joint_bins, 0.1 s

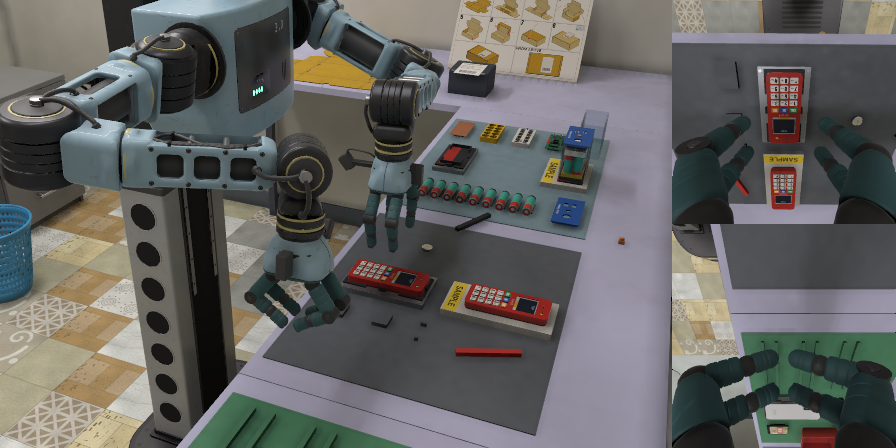R joints 79 91 -85 120 81 -88 29, 372 -419 927, 0 -12 -99, 100 0 0, 7, tips 19 -12 110, 19 12 109, -19 12 109, -19 -12 109. L joints 69 -2 -77 87 -114 101 173, 392 -98 914, 2 0 -100, 1 100 0, 69, tips 19 43 131, 19 -42 131, -19 -42 131, -19 42 131. Torso joints 690. Base. Camera 713 -1099 1492, -34 81 -48, 92 39 0

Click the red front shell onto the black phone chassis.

128 128 128 128 128 128 128 18 128 128 128 128 128 128 128 128 128 128 128 128 128 128 128 128 128 128 128 158 128 128 128 128 128 128 128 128 128 128 128 128 128 128 128 128
